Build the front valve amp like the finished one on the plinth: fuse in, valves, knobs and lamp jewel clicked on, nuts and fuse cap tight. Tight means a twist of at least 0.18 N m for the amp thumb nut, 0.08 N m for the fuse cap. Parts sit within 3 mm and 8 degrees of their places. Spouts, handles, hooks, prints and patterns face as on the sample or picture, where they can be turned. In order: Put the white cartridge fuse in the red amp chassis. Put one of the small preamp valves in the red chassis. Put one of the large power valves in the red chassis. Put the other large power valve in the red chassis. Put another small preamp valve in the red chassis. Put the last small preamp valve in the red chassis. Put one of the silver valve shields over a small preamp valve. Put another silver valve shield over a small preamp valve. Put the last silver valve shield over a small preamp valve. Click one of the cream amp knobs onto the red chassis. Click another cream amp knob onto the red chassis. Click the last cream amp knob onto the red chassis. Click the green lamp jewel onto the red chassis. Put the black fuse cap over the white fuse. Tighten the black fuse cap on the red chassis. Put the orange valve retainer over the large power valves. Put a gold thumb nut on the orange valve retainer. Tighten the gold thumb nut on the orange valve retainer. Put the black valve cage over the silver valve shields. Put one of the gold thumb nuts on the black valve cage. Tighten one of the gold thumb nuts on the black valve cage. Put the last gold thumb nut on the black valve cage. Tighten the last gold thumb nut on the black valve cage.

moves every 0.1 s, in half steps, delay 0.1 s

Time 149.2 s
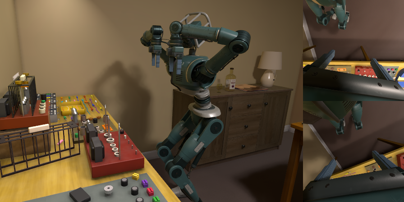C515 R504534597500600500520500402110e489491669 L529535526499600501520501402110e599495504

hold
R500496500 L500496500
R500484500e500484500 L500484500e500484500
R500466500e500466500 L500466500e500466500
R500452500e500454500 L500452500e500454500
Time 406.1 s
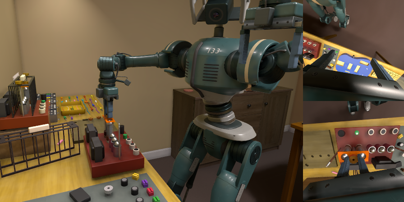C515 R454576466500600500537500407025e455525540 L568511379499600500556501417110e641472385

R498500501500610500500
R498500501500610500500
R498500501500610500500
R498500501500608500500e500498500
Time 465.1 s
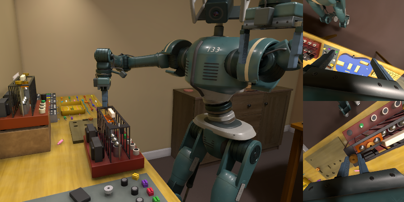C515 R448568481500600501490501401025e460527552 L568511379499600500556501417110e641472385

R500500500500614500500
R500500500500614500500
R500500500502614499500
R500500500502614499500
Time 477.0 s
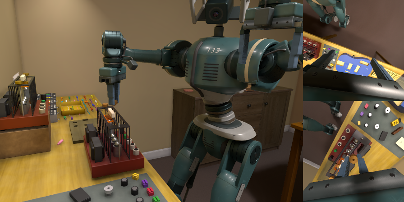C515 R468555431500600501468501405024e457513501 L568511379499600500556501417110e641472385

R521538457498498499500
R511538478
R502526491
R501512498
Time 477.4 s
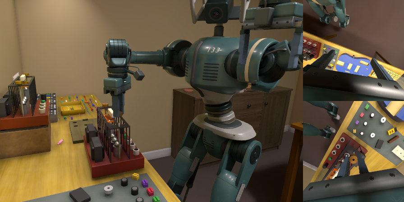C515 R471562423500600501469501405024e458517496 L568511379499600500556501417110e641472385

R500504500
hold
hold
hold
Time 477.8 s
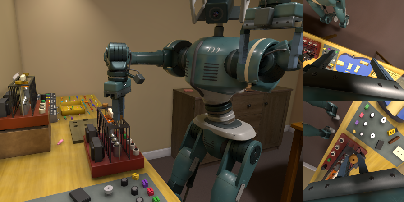C515 R471563423500600500469501405024e458517496 L568511379499600500556501417110e641472385

hold
hold
R500500500
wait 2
R500508500
R500518500
R501524502
R501524502
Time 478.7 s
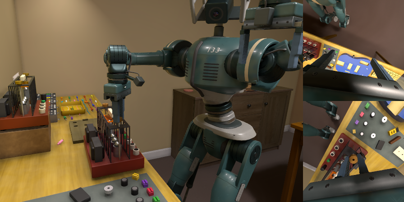C515 R471566423500600501469501405024e458518496 L568511379499600500556501417110e641472385

R502516499
hold
hold
R502506499
R502496499
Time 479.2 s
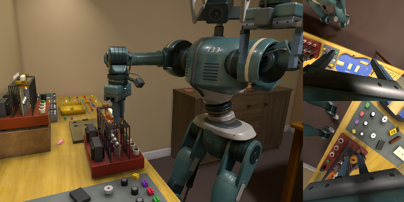C515 R471566423500600500469500405023e458518496 L568511380499600500556501417110e641472385

R502494499
R500494500
hold
hold
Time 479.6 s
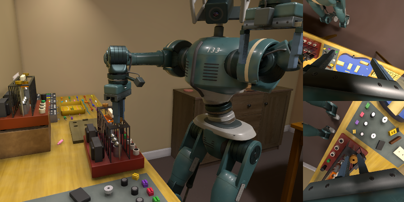C515 R471565423500600500469501405023e458518496 L568511379499600500556501417110e641472385

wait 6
R502502499
R502506499
R500510500
R500512500
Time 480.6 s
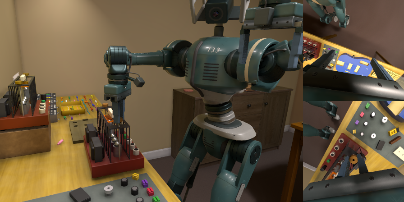C515 R472566423500600501469501405023e458518496 L568511379499600500556501417110e641472385

R500512500
hold
hold
R498502501500542500500
